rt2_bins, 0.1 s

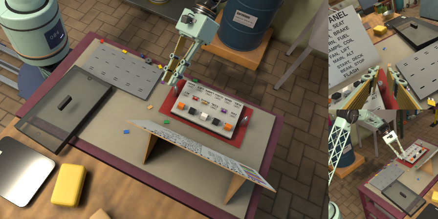R 836 -143 979, -7 -75 -66, -82 42 -39, 25. Base. Camera 1022 -716 1800, -16 47 -87, 89 44 8

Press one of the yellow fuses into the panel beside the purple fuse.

0 116 133 125 138 111 103 219 128 128 128
